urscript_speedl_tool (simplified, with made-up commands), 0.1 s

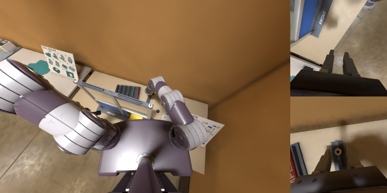R 66 937 547, 14 89 44, 96 0 -29, 44. L -382 650 165, -22 98 3, 1 4 -100, 28. Base. Head 0 62. Camera 1716, 0 88 47, 100 0 0

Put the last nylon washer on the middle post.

right: speedl(in_tool([-0.001, -0.004, 0.040, 0.00, 0.00, 0.00]), a=5)
right: rq_move(135)
left: speedl(in_tool([0.000, 0.000, 0.000, 0.00, 0.00, 0.00]), a=5)
left: rq_move(179)
set_base([0.000, 0.000, 0.00])
set_head([0.00, 0.00])
